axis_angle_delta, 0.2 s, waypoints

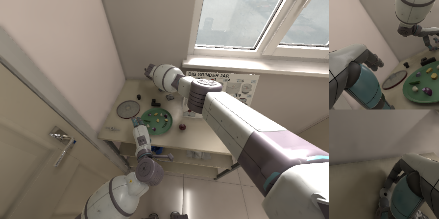R 912 -70 820, 0 -1 -100, 46 -89 1, 13, tips 24 34 134, 26 80 136, 8 55 82. L 475 98 919, 60 22 -77, -72 -26 -64, 119, tips 21 14 152, 30 -130 154, 6 -130 154. Base. Camera 141 -6 1511, 63 -5 -78, -7 -100 0

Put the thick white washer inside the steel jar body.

right position: 0.0 0.0 1.5; gripper: 0.0; thumb: 0.0 0.3 -0.1; index: 0.0 -0.4 -0.2; middle: 0.0 0.0 0.0
left position: 0.1 0.0 0.0; rotation: -0.56 0.55 -0.62 0.4; thumb: 0.0 0.0 0.0; index: 0.0 0.0 0.0; middle: 0.0 0.0 0.0
base: 0.0 0.0 0.0
